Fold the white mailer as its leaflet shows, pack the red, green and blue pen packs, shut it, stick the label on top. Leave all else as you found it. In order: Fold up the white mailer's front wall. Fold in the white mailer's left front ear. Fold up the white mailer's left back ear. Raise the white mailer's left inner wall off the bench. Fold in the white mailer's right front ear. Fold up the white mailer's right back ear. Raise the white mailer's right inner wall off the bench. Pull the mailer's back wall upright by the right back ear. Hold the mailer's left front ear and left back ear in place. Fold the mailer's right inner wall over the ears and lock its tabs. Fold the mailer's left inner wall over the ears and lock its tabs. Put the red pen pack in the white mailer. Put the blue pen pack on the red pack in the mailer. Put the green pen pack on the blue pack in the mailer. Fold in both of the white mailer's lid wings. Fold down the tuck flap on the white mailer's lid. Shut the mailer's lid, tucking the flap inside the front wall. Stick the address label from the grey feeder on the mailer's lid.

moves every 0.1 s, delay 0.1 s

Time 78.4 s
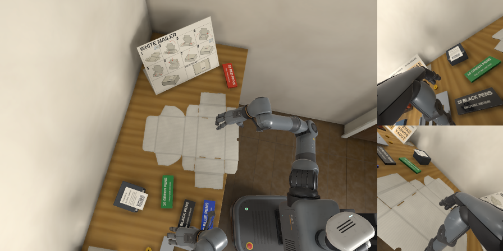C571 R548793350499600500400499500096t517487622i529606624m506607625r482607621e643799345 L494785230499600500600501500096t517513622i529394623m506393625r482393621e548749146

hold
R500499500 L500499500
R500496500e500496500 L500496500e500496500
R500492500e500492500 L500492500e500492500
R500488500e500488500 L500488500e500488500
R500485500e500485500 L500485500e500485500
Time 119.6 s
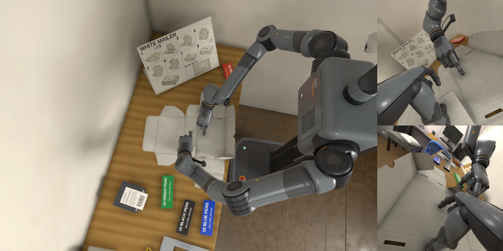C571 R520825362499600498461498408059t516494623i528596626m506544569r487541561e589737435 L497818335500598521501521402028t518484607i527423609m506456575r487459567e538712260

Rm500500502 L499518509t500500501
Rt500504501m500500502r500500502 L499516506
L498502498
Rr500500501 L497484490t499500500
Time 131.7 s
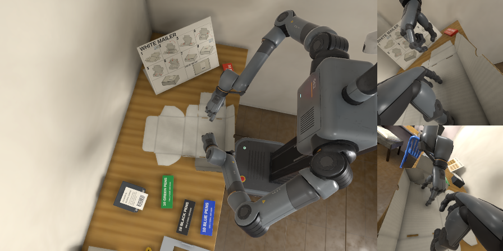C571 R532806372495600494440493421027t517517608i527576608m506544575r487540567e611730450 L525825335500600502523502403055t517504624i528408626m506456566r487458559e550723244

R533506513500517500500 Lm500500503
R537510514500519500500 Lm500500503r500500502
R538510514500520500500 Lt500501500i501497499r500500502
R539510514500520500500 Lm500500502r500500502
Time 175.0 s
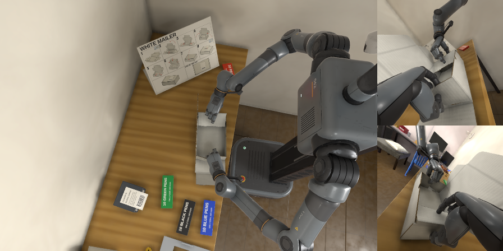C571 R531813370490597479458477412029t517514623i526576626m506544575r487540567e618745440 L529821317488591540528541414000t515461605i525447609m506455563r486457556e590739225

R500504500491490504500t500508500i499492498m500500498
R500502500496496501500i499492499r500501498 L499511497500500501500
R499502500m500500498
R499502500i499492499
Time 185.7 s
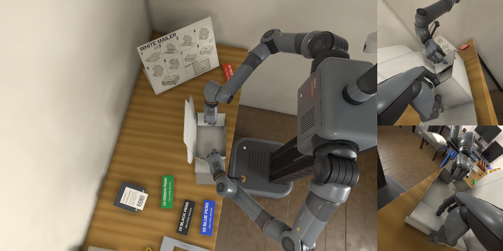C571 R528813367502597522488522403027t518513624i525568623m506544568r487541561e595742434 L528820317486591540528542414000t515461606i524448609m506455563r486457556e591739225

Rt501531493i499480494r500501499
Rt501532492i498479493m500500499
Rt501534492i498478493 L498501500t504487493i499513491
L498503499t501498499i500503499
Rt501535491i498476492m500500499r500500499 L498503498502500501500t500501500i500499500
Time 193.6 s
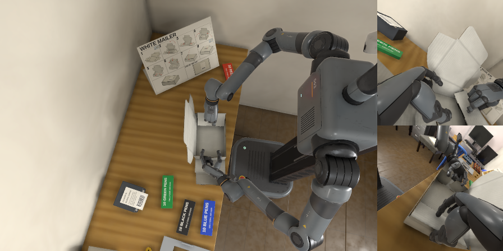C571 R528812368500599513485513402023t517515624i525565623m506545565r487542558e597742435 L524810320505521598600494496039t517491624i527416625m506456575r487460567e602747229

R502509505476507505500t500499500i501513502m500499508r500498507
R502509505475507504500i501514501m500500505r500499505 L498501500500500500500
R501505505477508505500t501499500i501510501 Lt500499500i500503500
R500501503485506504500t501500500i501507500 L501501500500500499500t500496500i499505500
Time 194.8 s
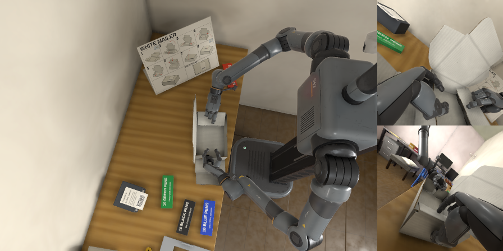C571 R529815370490595471472469409028t516517623i526578624m506544572r487541564e614745439 L526812322507521597599484496005t518471621i525441621m506456573r487460565e602747229

Rt502511498m500500497r500500497 Lt499504501i501491503m500500497r500500497
Rm500500497r500500497 Lt499513503i502485505m500500497r500500497
Rt501507499i500498499m500500497r500500497 Lt499514503i501485504m500500497r500500497
Rt501505500i500501500m500500497r500501498 Lt499511502i501487503m500500497r500500497
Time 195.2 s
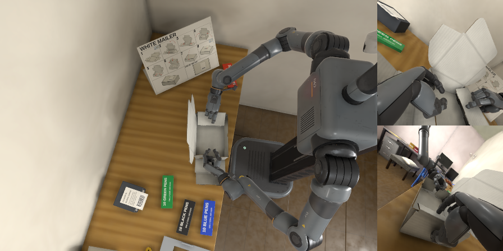C571 R529815370490595471472470409026t516518623i526575625m506545568r487541560e614745439 L526812322507521597599484496005t519470621i525439622m506456569r487460561e601747229

Rt501503500i500501500m500500499 Lt499509502i501489503m500500497r500499498
Rt501502500i500501500m500499501r500500501 Lt499507501i501490502
Rm500499503r500500502 Lt499505501i501491501m500500501r500499501
Rt501502500r500499503 Lt499504500m500500503r500500503
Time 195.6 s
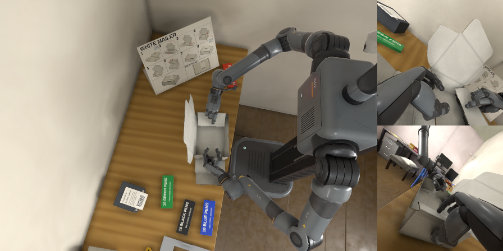C571 R529815370490595471472469409028t516517623i526579625m506544567r487541559e614745439 L526812322507521597599485496018t518479623i525432624m506456566r487459558e601747229

Rm500500503 Lt499504500i501492500m500500504r500500504
Rt501504500i500498500 Li501492501m500500503
Rt501506500i500496500m500500501 Lm500500503r500500502
Rt501508499i500495499m500500498r500501498 Lr500501502
Rm500500497 L498505497500500498500t499503500
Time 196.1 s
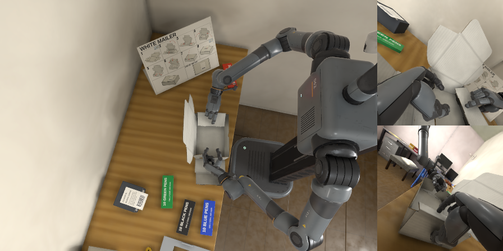C571 R529814370490595471473469409028t516517624i526578625m506544570r487541562e614745439 L526811322507521597599485496021t518481623i526430625m506456571r487459563e602747229

Rt501506499i500497500r500501498 L498502496501502498500t499505500i501492500m500500501r500500502
Rt501504499i500498500 L497499494501504499500t499507500i501489500m500500502r500500502
Rt501503500i500498500m500500501r500500501 L497495494502504500500t499507500i501489500m500500503r500500502
Rm500500502r500499502 L497494494502504501500i501491500r500500502
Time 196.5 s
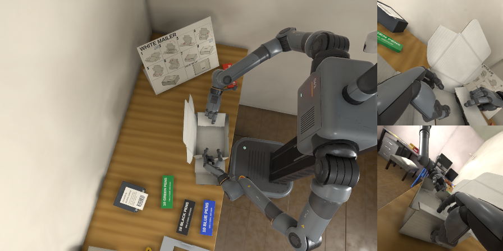C571 R529815370490595471472469409027t516517623i526579625m506544567r487542560e614745439 L526811321511521597599485492030t517486623i526423625m506456573r487460565e598744227

Rt501505500i500496500 L499496497501504501500r500500501
L500499497501504500500i500499500
Rt500505500i500497500r500500499 L500500498501503500500
Rt500503500i500498500 L499501497501503500500
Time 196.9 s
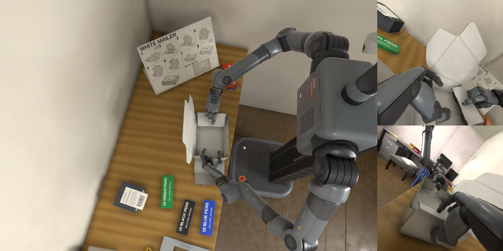C571 R529815370490595471472469409027t517518624i526579625m506544568r487541562e614745439 L526809319516519597598486487036t516489623i527417625m506456575r487460567e594742226

Rm500500501r500500501 L499500497501503499500
Rt500502500i500499500m500500502 L500501498501503499500
Rr500500502 L500503499
Rm500500503r500500502 L500505500
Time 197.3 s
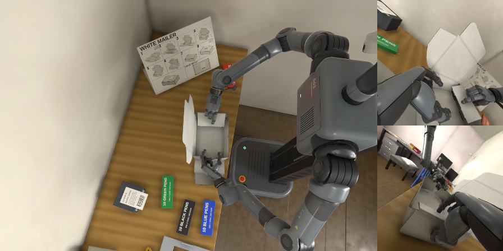C571 R529814370490595471472469409028t517517624i526579625m506544569r487541562e614745439 L526809318520517596597485482036t516490623i527418625m506456575r487460567e591741226

Ri500499500 L500505501
Rt500502500m500500503 L500506500
Rr500500501 L500507499499500500500
L500509499t499500501
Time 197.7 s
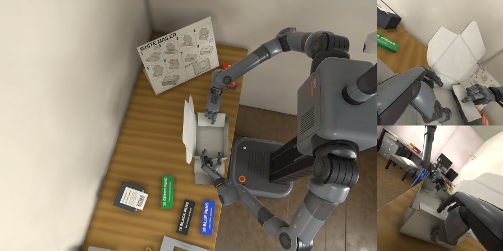C571 R529814370490595471472469409028t516517624i527579625m506544570r487541564e614745439 L526811319520517596597486482036t518490623i527418625m506456575r487460567e590742227

Ri500499500m500500502 L500510499i500499501
L500511499
Rr500500501 L500511498t496500500
Li500495500
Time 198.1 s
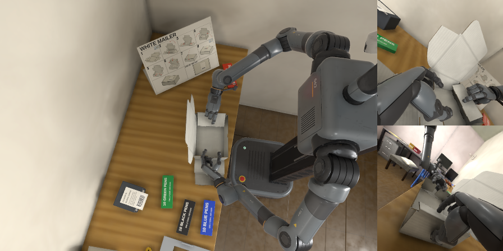C571 R529814370489595471472469409028t516517624i527579625m506544572r487541564e614745439 L526811319520518596598488482034t520489624i526421625m506456575r487460567e590742228

Lt494501499
Li501493499
Lt493502499i501492499
L499511497t493503499
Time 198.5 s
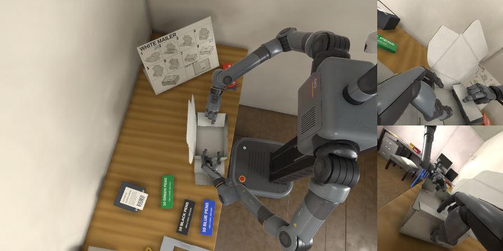C571 R529814370489595471472469409028t516517624i527579625m506544572r487541565e614745439 L526811319520518596598488482032t520487624i526422625m506456575r487460567e590743228

L499513497t492503499i501492499
L499515497t492503499
L499516497499500496500t492503499i501491500
L498518496t492504499i501490500
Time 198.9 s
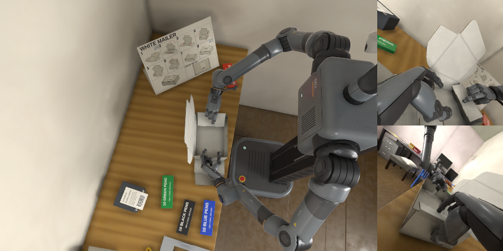C571 R529814370489595471472469409028t516517624i527580625m506544572r487541565e614745439 L526811319520518596598489481033t519488624i526421625m506456575r487460567e590743228

L498519495t491504499
L499519494499500495500i501490499
Lt490504499
hold
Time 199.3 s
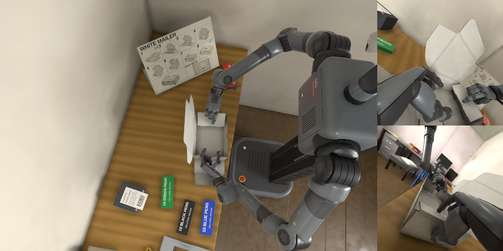C571 R529814370489595471472469409028t516517624i527580625m506544573r487541565e614745439 L525812320521518596598490480034t519488624i527420625m506456575r487460567e588743229

Lt489505499i501489499
Lt495497500i500500501
Rm500500501 L500518493t497495500i500504500
L501518493t498495500i500505500
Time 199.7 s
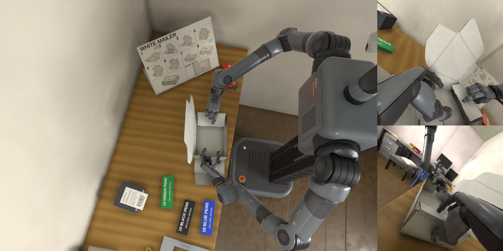C571 R529814370489595471472469409028t516517624i527580625m506544573r487541565e614745439 L526812320522518596597490480030t519486624i526423625m506456575r487460567e588743229

L501516493t497496500i500503500
L501514494t495500500i500499500
L501513495500499495500t495494499i500503499m500500499r500500499
L502512496t495489498i499506498m500500497r500500497
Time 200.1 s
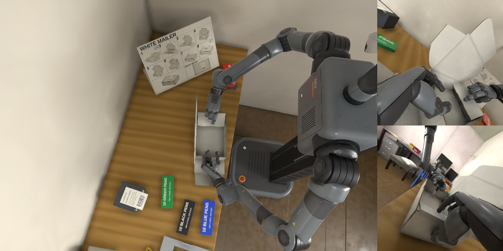C571 R529814370489595471472469409028t516517624i527580625m506544573r487541565e614745439 L526813319521518596597488480015t523478624i525436624m506456575r487460567e589743229

L502511497t495493498i500501499
Lt495500500i501496501m500500497r500500497
Lt495504501i501493502m500500497r500500497
Lt495505501i501492502m500500497r500500497
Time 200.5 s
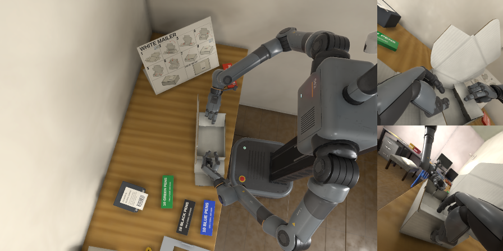C571 R529814370490595471472469409028t516517624i526579625m506544573r487541565e614745439 L526813319521518596597487481006t523470622i525440623m506456571r487460563e589743228

Lm500500497r500499498
Lt495505500i501493501m500500499r500499500
Rt502507499i500494499 Lm500500501r500500501
Rt502508499i499493499m500500499r500500499 L501509497t495506500i501492501m500500503r500501502
R498502499500501500500 L501508497t494508501i501490502m500500505r500501504
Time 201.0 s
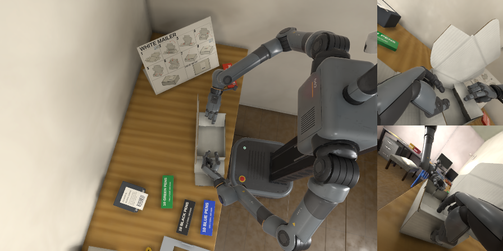C571 R529814370490595471472469409028t516517624i526579625m506544573r487541565e614745439 L526813319521517596597487481008t522472623i525438623m506456569r487459561e589743228

Rt502508499i500494500 L500507498t494509501i501489502m500500505r500500505
R499501498500501500500t502509498i500494499m500499499r500500499 Lt494509501i501489501r500500504
Rt502511498i500493499 L500507498t493509501i501489501
R498501499t502512498r500500499 Lt492508500i501489501
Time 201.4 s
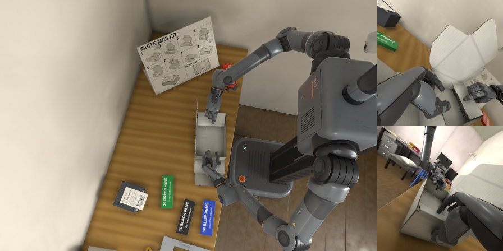C571 R529814370489595471471469409026t516518624i526576625m506544572r487541564e614745439 L526813319522517596597486481015t522477623i525433624m506456574r487460566e589743228

Rt502513498i499493499m500500499r500500499 L500508497t492507500i501489501
R498501500t502514498i499493499m500500498r500500499 Lt492506499i501490500
Rt503515498i500492499r500500499 Lt491505499i501491500
R498500499t503516497r500500499 Li501492500
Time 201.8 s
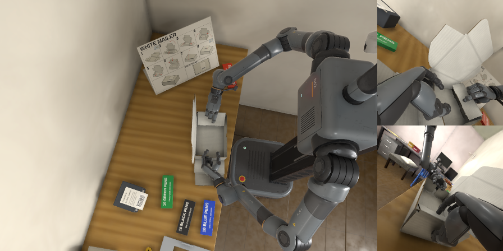C571 R529815370489595471471469409023t516519623i526573624m506544571r487541563e614745439 L526812319522517596597487481023t520481624i526427625m506456575r487460567e589742228

R498501499t503516497i500492498r500500499 Lt491504499
R498501500t503517497i500491498
R498501500t503518496m500499499r500500499
Rt503519496i499490498 Lt491503500
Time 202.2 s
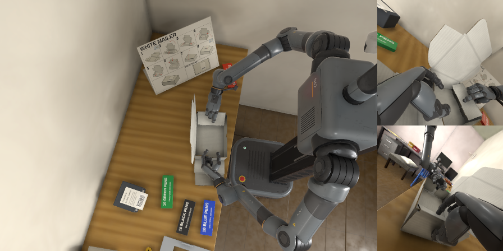C571 R529815371489595471471469409021t516520623i526572624m506545570r487541562e614745439 L526812319522517596597486480024t519482623i526426625m506456575r487460567e589742228

R498502501t503520495i499489497m500499498 Lt490503500
Rt503520495i499488497
R498502501t503521495i499487497m500499498r500501499
R498502502t503521495i499486497 L500511497t490504499
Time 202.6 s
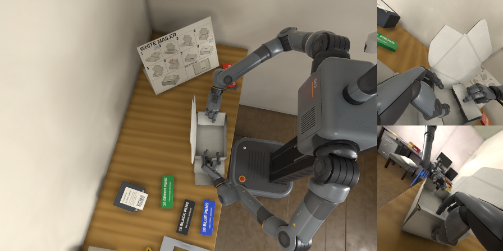C571 R529815371489595472472469409020t516521623i526571624m506545569r487541561e614745439 L526812319522517596597486480023t518481624i526426625m506456575r487460567e589742228

Ri499486496 Li501492501
R498502501t503524494i499481495
hold
hold
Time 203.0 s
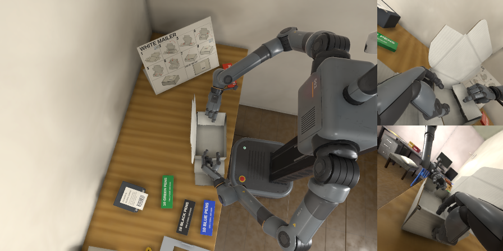C571 R529815371489595472471470409018t516523623i526571625m506545567r487542560e614745439 L526812319522517596597486480023t517480624i526426625m506456575r487460567e589742228

R498502500499500499500 Li501494500
Lt490505499
Rt502515497i499487497
R498501498t501504499i500497499m500500501
R498501497t500499500i500501500 Lt490503499i501496500
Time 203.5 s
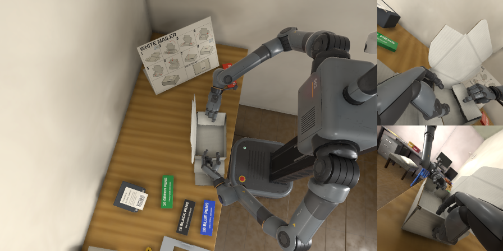C571 R529815371489595472471470409018t516524623i526571625m506545567r487542560e614745439 L526812319522517596597486480023t517480624i526426625m506456575r487460567e589742228

R498501496t500499500i500501500 L501512497
R498500495t500499500i500502500 L502512496i500497500
R498500495t500499500i500502500 L503513496
R498500496t501499500i500502500 L503514495
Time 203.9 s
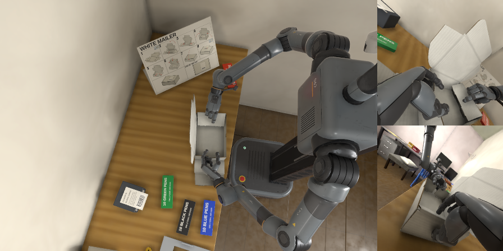C571 R529815370489595471471469409023t515520624i526575625m506545567r487542560e614745439 L526812319522517596597486480021t516479624i526427625m506456575r487460567e589742228

Lt491504499i500497500
L503514496
Rt502511498i499491498m500499507r500498506
Rt503526494i498476494m500499504r500499503 Lt491505499
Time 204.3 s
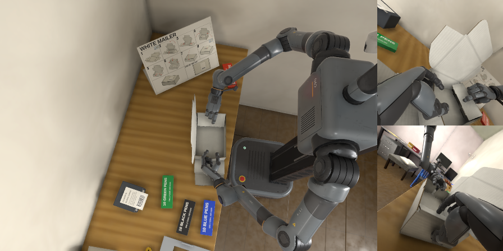C571 R529814370489595471471469409026t515518624i526575625m506545568r487542561e614745439 L526812318522517596597487480019t517478623i526429625m506456575r487460567e589742228

Rt504537488i497466488m500499500r500500499
Rt505536488i498474490m500500497r500500497 Lt491506499
Rt506540485i499484493m500500497r500500497 Lt491507499
Rt506540484i499489495m500500497r500500497 Lt491508499
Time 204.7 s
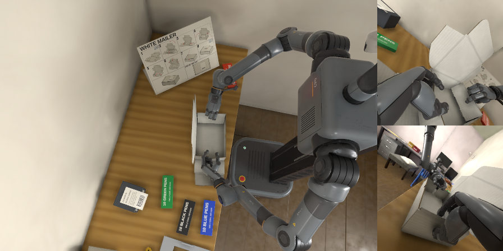C571 R530815371489595472471470409008t515525623i524553620m506545568r487541561e614745439 L526812318522518596597487480017t517477623i526429625m506456575r487460567e589742228

R497500495t506539484i499487495m500500498 Li501494500
R497500495t506538484i499485493m500500498r500501498 Lt491509500
Rt506537483i498483491m500500498r500501498
Rt506537483i498481490 L503513495t491510500
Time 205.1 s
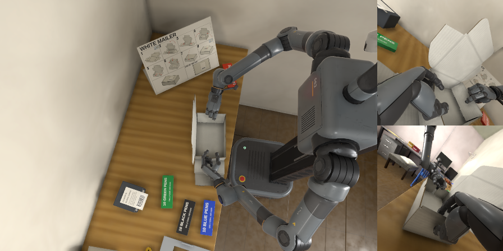C571 R530815371489595472471470409004t515529622i524555621m506545565r487541558e615745439 L526812319522518596597486480018t517477623i526430624m506456575r487460567e589742228

R496500494r500501499 Li501493501
R497500495m500500499r500501499 Li501492501
R497501495
Lt491510500
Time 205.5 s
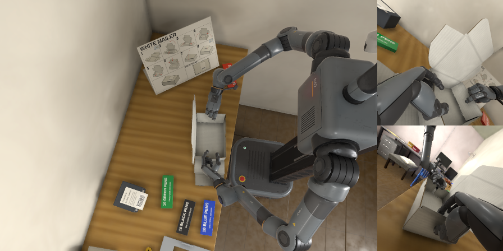C571 R530815371490595471471470409004t514530622i524555621m506545564r486543557e615745439 L526812318522518596597486480019t517478623i526429625m506456575r487460567e589742228

R498501496 L503513497
hold
R497501496
R497501497
R498501497 Li501492500
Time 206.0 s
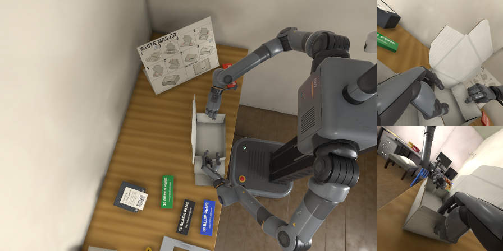C571 R529815372490595471471469409003t514530622i524556621m506545564r486543556e615745439 L526812318522518596597486480020t517479624i526429625m506456575r487460567e589742228

hold
hold
R497501497 L503513497499499496500
R496501498 L504513497i501491501
R496502499 L504512497499498495500t492509499
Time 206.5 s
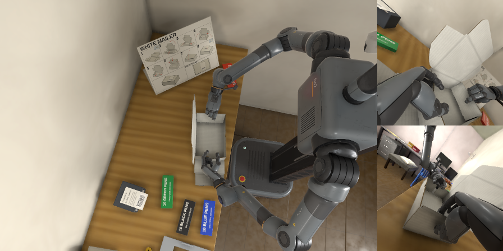C571 R529815372490595471471469409003t515531622i524556621m506545564r486543556e615745439 L526812318522518596597486480020t516479624i526429625m506456575r487460567e589742227

R496502500500499500500 L504512497
R496502500 Lt493510499
R496503500
R496503501 Lt494510500
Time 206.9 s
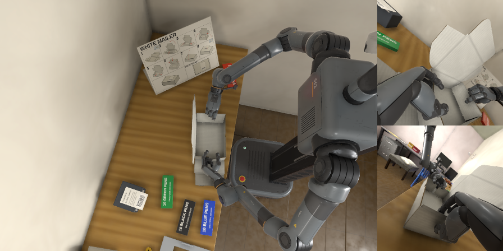C571 R529815372490595471471469409002t515532622i524557622m506545563r486543556e614745439 L526812318521518596597484481021t515479623i526427625m506456575r487460567e589741227

R496504501 Lt495510500i501494500
Lt495509500
R496504501t505533484 Li501495500
Lt496508500
hold
Lt496508500
Li500495500
Rt504530486i499482492 Lt497508500m500500501
Rt503525490i499487495
R496505501t502521492i499490497 Lt497507500i500495501
R496506501t502519493i500492497 Li500496501
R496508501t501517494i500494498
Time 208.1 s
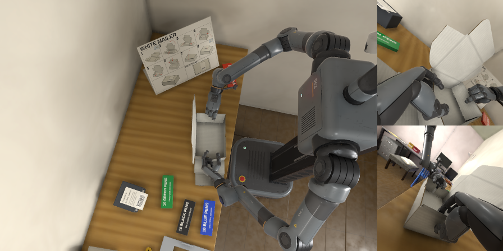C571 R529815372490595471471469409003t515532622i525558622m506546563r486543556e614745439 L527812318521518596597485482022t516480624i526427625m506456575r487460567e589742227

R496509501t501516494i500495498
R497511502t503513496i499492497 Lt497506500i500498500
R497512502
R497513502t503512497i499493498 Lt498506500
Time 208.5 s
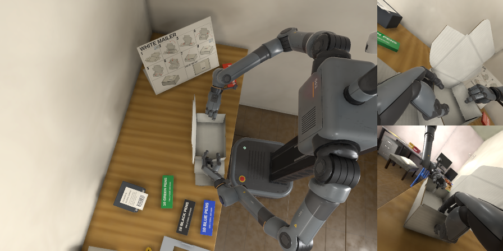C571 R529816372489595471472469409004t516532622i525558622m506546563r486543556e614745439 L527812318521518596597485482022t516480624i526427626m506456575r487460567e589742227

R497513502500500499500 Li500499499
hold
Ri499494498 Li500499500
Rt502512496 Lt499502500i500499500
Rt502510497i500496499 Lt500494499i499504499m500500499r500500499
R498514502t502508498i500498500 Lt501489498i499509498m500500497r500500497
